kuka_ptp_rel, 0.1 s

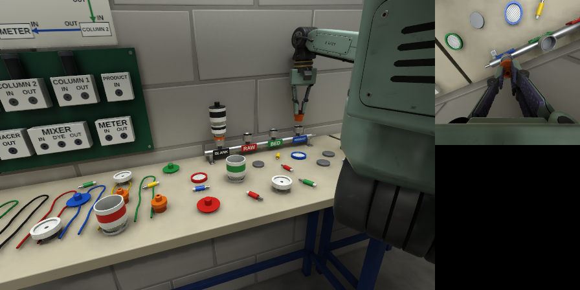R joints 62 109 -83 64 -76 104 -149, 768 -281 150, 0 0 -100, 43 90 0, 13. Torso joints 614. Base. Camera 109 229 316, 91 -24 -35, -28 -96 -7

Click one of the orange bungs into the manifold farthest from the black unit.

PTP_REL {A1 0.10, A2 -0.54, A3 -0.32, A4 0.35, A5 -0.32, A6 -0.57, A7 0.07}
GRIP(6.6)
